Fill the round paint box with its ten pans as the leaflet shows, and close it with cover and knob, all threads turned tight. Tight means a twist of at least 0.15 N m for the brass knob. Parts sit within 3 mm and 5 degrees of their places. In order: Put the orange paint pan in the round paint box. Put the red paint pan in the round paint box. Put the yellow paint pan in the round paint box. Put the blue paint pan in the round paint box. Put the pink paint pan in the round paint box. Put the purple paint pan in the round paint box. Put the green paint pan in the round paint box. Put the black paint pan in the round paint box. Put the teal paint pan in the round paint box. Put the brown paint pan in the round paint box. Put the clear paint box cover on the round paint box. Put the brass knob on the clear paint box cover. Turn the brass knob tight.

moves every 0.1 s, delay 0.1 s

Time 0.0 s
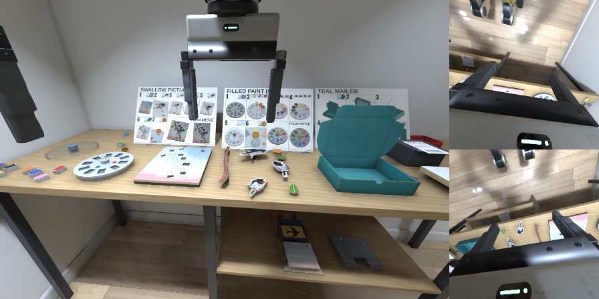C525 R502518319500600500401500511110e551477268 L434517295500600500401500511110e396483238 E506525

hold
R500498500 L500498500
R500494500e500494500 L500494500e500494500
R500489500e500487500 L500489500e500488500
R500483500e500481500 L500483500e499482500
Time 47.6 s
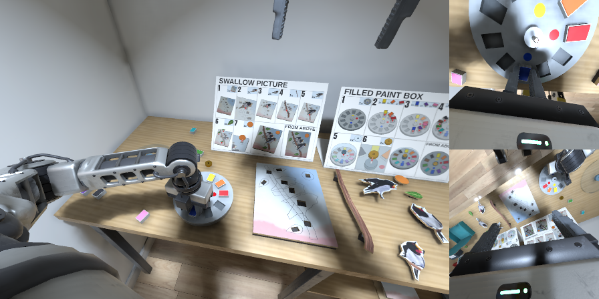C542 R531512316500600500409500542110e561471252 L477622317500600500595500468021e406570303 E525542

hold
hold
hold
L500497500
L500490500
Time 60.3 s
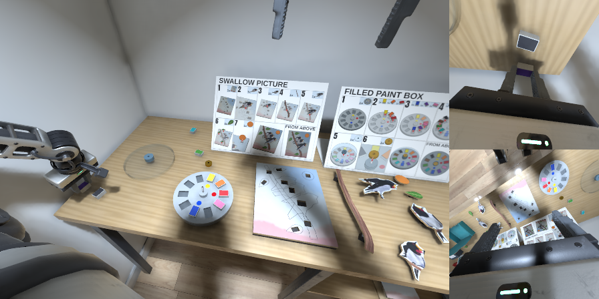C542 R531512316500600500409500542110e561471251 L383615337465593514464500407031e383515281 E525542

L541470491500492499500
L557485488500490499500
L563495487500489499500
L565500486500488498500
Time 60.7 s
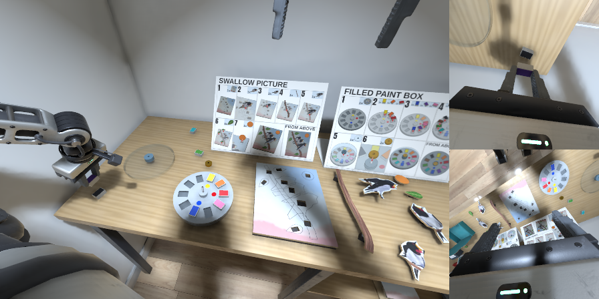C542 R531512316500600500409500542110e561471252 L404606333465593509477501403031e383517282 E525542

L565501486500488498500
L565501487501488498500
L565501487501488499500
L565501486501488499500e530562535
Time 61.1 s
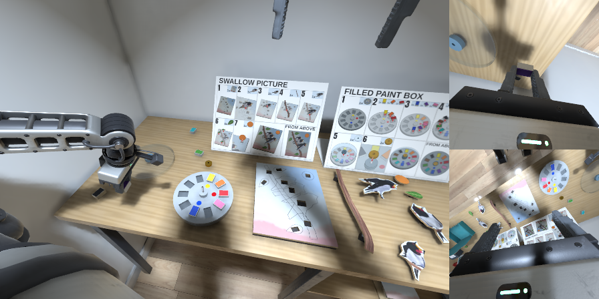C542 R531512316500600500409500542110e561471252 L432607327466594504494503400031e387539294 E525542

L565500486500488499500e540556536
L565500487501488499500e547543537
L565501486501488499500e552528538
L565501486501488498500e556514537
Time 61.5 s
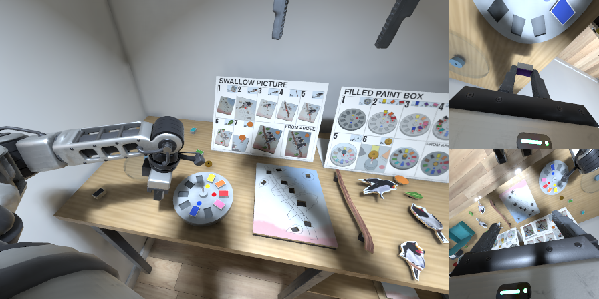C542 R531512316500600500409500542110e561471252 L459607321467594500512504401031e406558310 E525542

L565501486501488498500e558503535
L557507488501489499500e553497528
L544518491501491499500e542497518
L528522494500494499500e525498510
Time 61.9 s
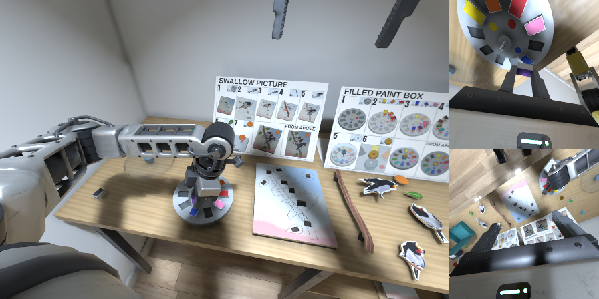C542 R531512316500600500409500542110e561471252 L483610317468595496527505404031e428559322 E525542

L512518497e510499504
L502510499e501496502
L499505500e499496501
Le499496501
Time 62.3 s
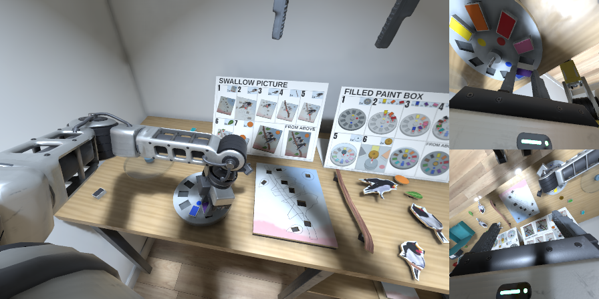C542 R531512316500600500409500542110e561471252 L486616316469595495529505405031e432557323 E525542

hold
hold
hold
L502501501
L504502502e504496503
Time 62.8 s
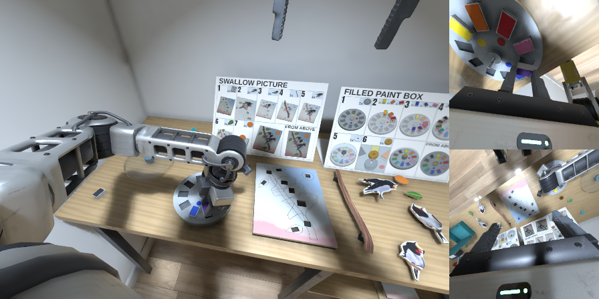C542 R531512316500600500409500542110e561471252 L486616316469595495529505405031e432557324 E525542

L504505502e505494504
L502507501e503494503
L500507500e501500500
L500506500e499502499
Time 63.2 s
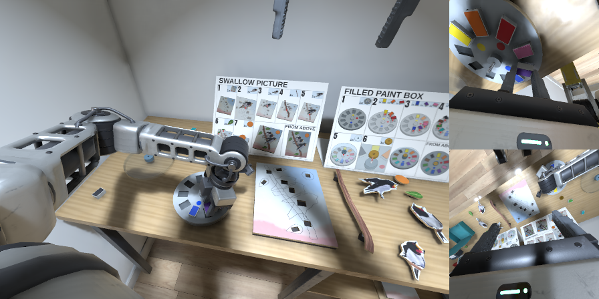C542 R531512316500600500409500542110e561471252 L488618317469595495529505405031e433555325 E525542

L499504498
L497503495
L498504496498500501500
L499505498495500503500
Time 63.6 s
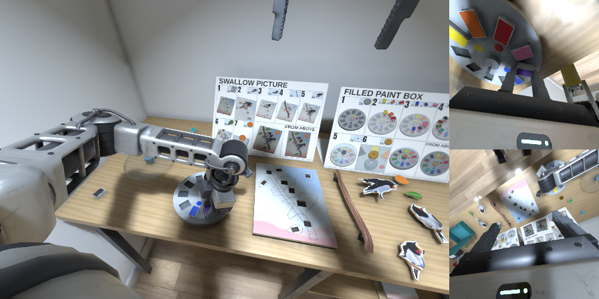C542 R531512316500600500409500542110e561471252 L487619316469595496529505405031e433556324 E525542

L501504500495500504500
L501503501496500504500
hold
L500501500499500500500
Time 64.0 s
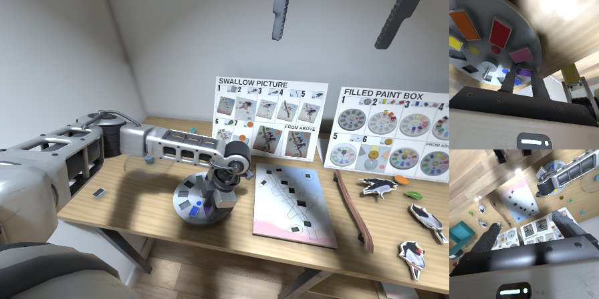C542 R531512316500600500409500542110e561471252 L487621316464593489529500404031e436557325 E525542

hold
hold
L500501500500500500511
hold
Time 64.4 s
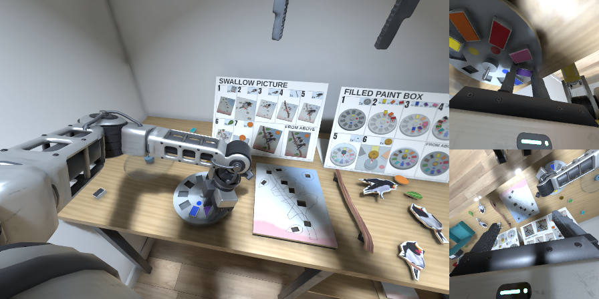C542 R531512316500600500409500542110e561471252 L487621316464593489529500404033e436557325 E525542

hold
hold
L500496501
L500490501
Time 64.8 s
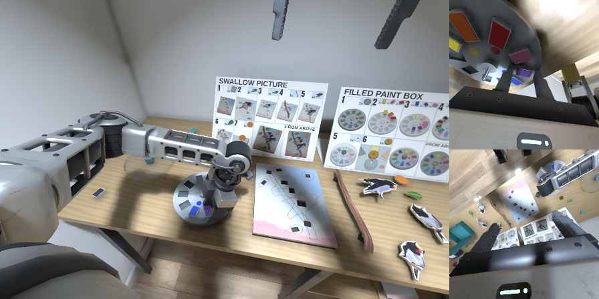C542 R531512316500600500409500542110e561471252 L487621316464593489529500404042e436557325 E525542

L499480507500502499500e496483505
L496469518501505497500e492470507
L493470535501511494500e483473503
L489484552501516492500e478482498
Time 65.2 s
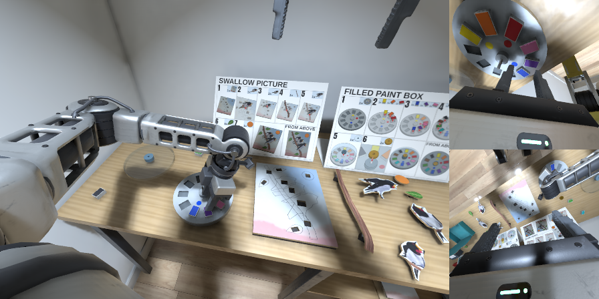C542 R531512316500600500409500542110e561471252 L486610324468594493521500402042e432547326 E525542

L486496563501519491500
L486500566501520490500
L487500566500521489500
L487500566500521489500
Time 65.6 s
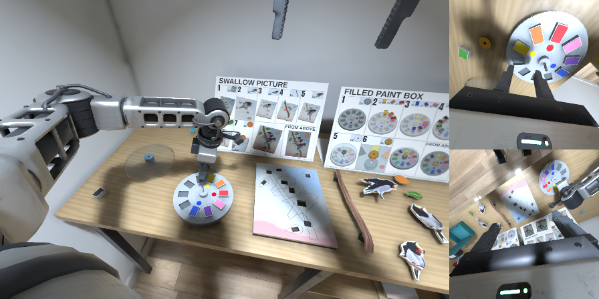C542 R531512316500600500409500542110e561471252 L480609351481598500492499400042e424543324 E525542

L487501565499521489500
L487502564498521490500
L488509556498518491500
L491520543498514493500
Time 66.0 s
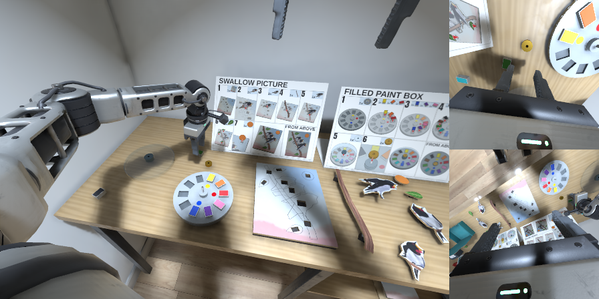C542 R531512316500600500409500542110e561471251 L474610377496600501464499407042e427544325 E525542

L495524527499509496500
L499519511500504498500
L501511502
L500505500
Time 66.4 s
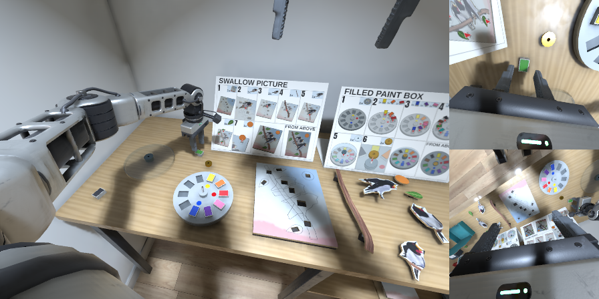C542 R531512316500600500409500542110e561471251 L472617384500600500457500410042e432547326 E525542

L500503500
hold
hold
hold
L501505500500496500492
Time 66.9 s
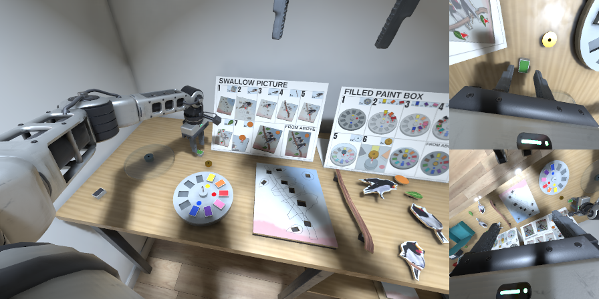C542 R531512316500600500409500542110e561471252 L472618384500600500457500410042e432548326 E525542

L502511500500492500500
L502514500500494500500
L501514500
L500511500
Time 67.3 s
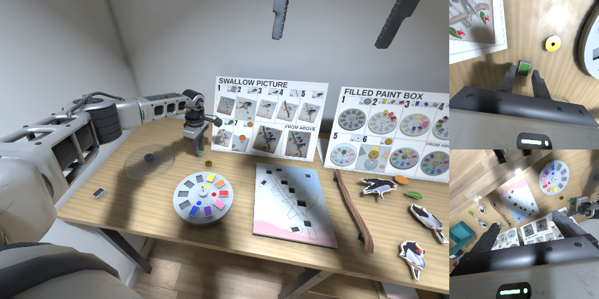C542 R531512316500600500409500542110e561471252 L473622384500600500463500407034e434550326 E525542

L499508500
L500504500
hold
hold
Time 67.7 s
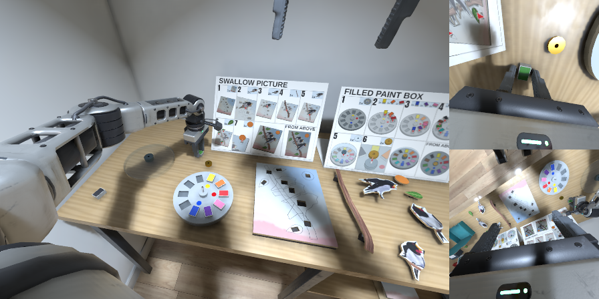C542 R531512316500600500409500542110e561471252 L473625384500600500463500407034e435551326 E525542

hold
L500500500500500500466
hold
hold
hold
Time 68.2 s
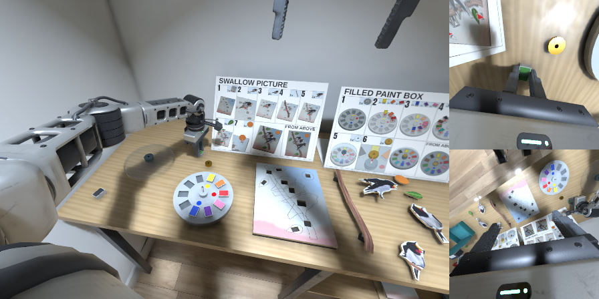C542 R531512316500600500409500542110e561471252 L473625384500600500463500407021e435551326 E525542

L500496500
L500490500
L500478499
L499466497500499500500
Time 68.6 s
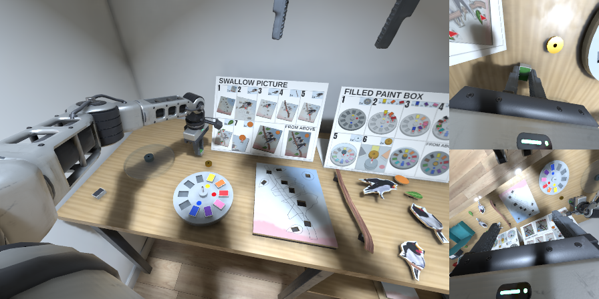C542 R531512316500600500409500542110e561471251 L473621384500600500463500407021e433549326 E525542

L498463486500497499500
L496469468501494499500
L493480454501491498500
L492491447501489498500
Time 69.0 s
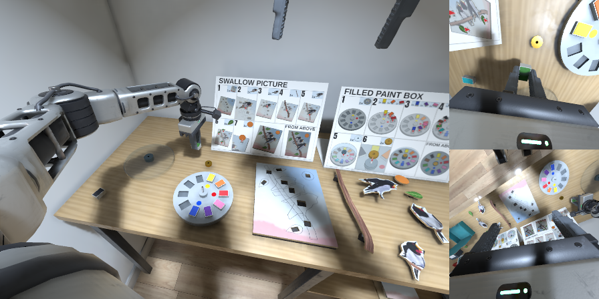C542 R531512316500600500409500542110e561471252 L471608372502600502471503404021e418543322 E525542

L492499444500489498500
L493501443500489498500
L493502443501489498500
L492503443501489498500
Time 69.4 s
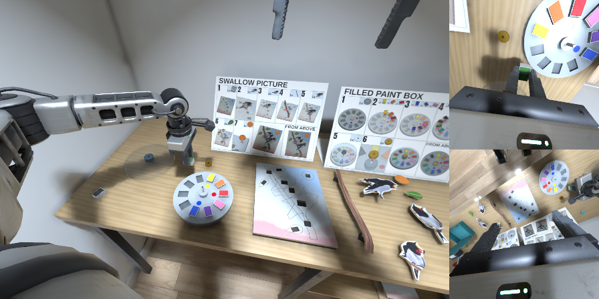C542 R531512316500600500409500542110e561471252 L468607349504600505487506401021e403542312 E525542

L493509451501490498500
L495519465501493499500
L497522479500496500500
L499517491
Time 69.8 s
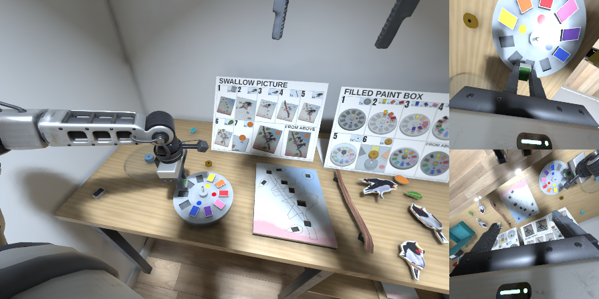C542 R531512316500600500409500542110e561471252 L466614333505600507498508400021e397542307 E525542

L500510498
L500505500
L500502500
hold
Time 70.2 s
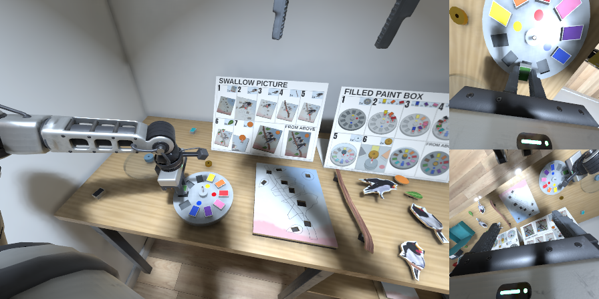C542 R531512316500600500409500542110e561471252 L466616332505600507498507400021e397543307 E525542

hold
L501504500500499500500
L502508500
L501509499
L500506499
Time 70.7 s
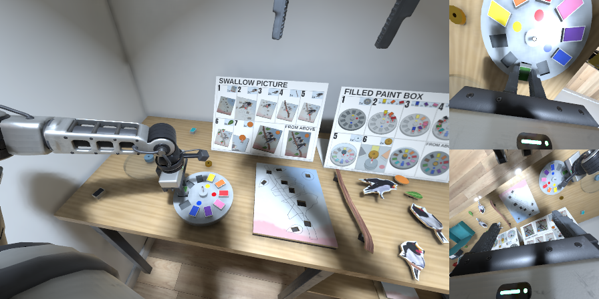C542 R531512316500600500409500542110e561471252 L467619332505600507499507400021e398544307 E525542

L498504498
L497502497
L498502498498500501500
L499503500495500503500
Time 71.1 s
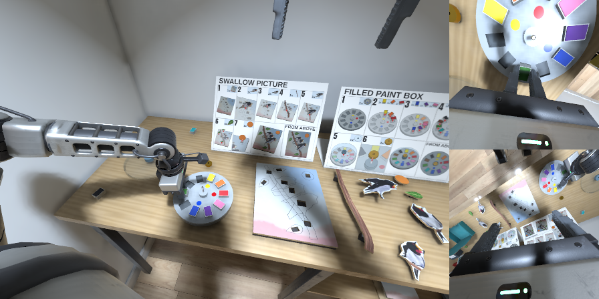C542 R531512316500600500409500542110e561471251 L466620332505600507499507400021e398544307 E525542

L500504500494500504500
L501504500495500503500
L501503500498500502500
L500501500
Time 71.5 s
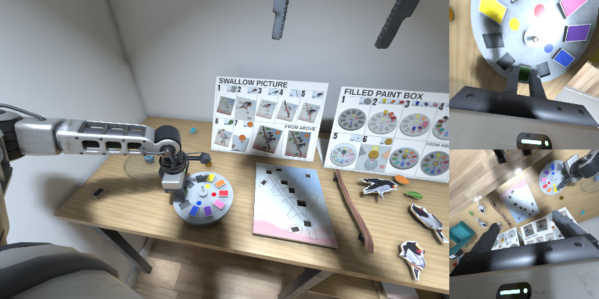C542 R531512316500600500409500542110e561471251 L466622332500600500499500400021e401546310 E525542

hold
hold
hold
L500500500500500500516
hold
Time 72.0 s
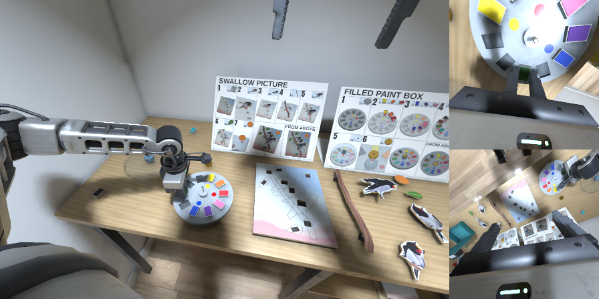C542 R531512316500600500409500542110e561471252 L466622332500600500499500400021e401546310 E525542

hold
hold
L500499500
L500494500
L499486500500499500500
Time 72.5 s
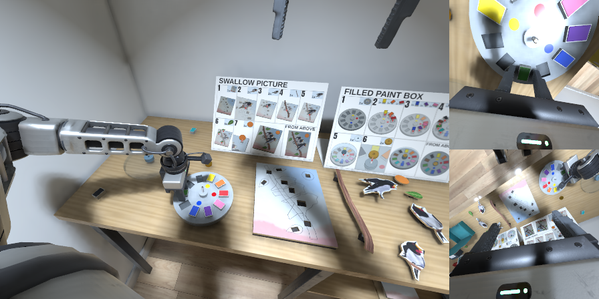C542 R531512316500600500409500542110e561471252 L466621332500600500499500400037e401545309 E525542

L491474501500496500500
L480467502500491500500
L463476502500483500500
L450489502500477500500
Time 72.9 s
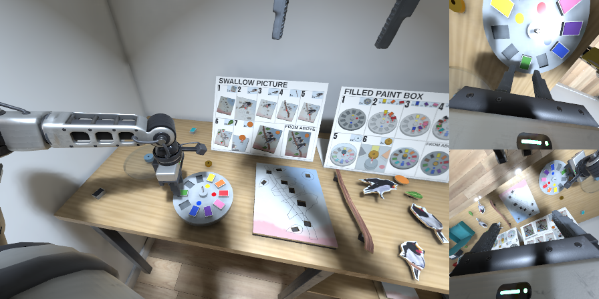C542 R531512316500600500409500542110e561471252 L460610332500600501508501400037e393539303 E525542

L443497502499474500500
L441499503499473500500
L441500503500473500500
L442500503500473501500
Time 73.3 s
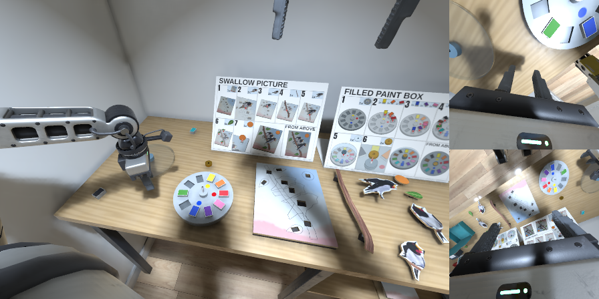C542 R531512316500600500409500542110e561471252 L436609333500600500545500411037e383531286 E525542

L442500503500473501500e487488468
L442500503500473500500
L442501502500473500500
L444505502500475501500
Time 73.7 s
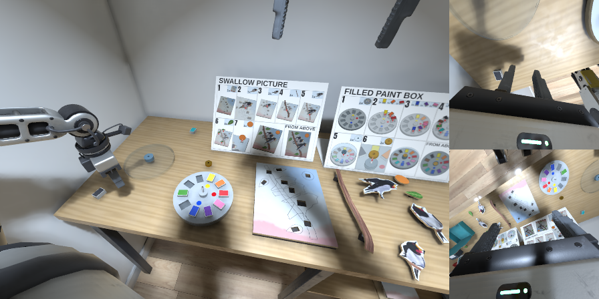C542 R531512316500600500409500542110e561471252 L411608334501600500577500436037e379526274 E525542

L456514502500481500500
L470522501500487500500
L485520501500493501500
L496513501
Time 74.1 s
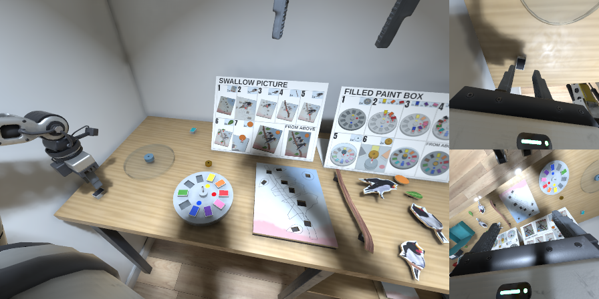C542 R531512316500600500409500542110e561471252 L395615335500600500591499458037e379526274 E525542

L500507500
hold
hold
L501500500
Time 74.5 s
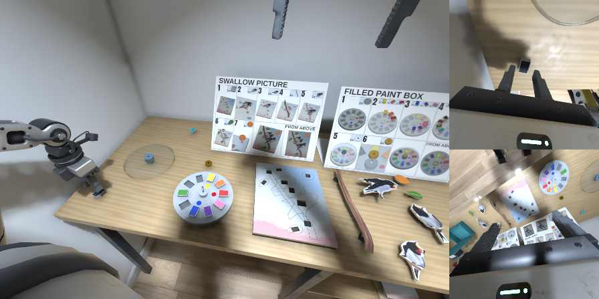C542 R531512316500600500409500542110e561471252 L394618335500600500591500459037e379526275 E525542

hold
hold
L500506500500500500497
L500512499
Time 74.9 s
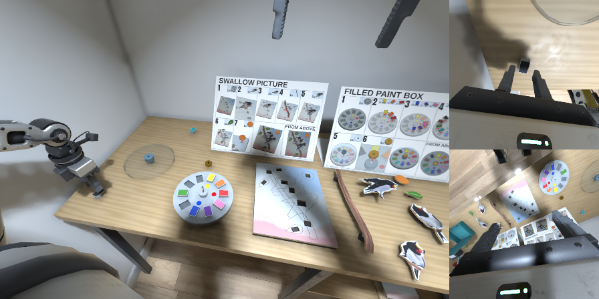C542 R531512316500600500409500542110e561471252 L394618335500600500591500458037e379526275 E525542

L500514500
L500513500
L500511500
L500508500
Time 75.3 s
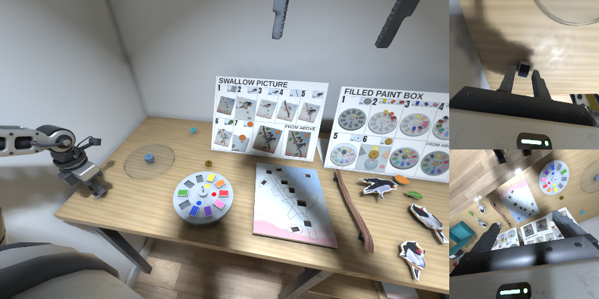C542 R531512316500600500409500542110e561471252 L394624334500600500591500459034e380527278 E525542

L500504500
hold
hold
L500500500500500500466
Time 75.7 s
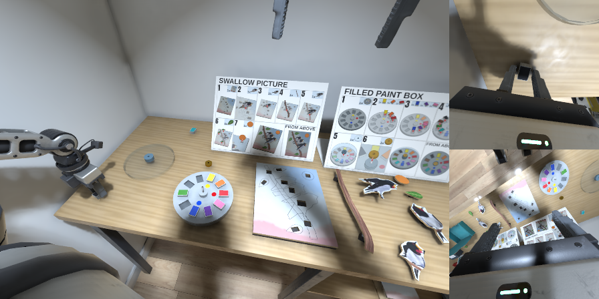C542 R531512316500600500409500542110e561471252 L394625335500600500591500459034e380528278 E525542

hold
hold
hold
L500499500
L500493500
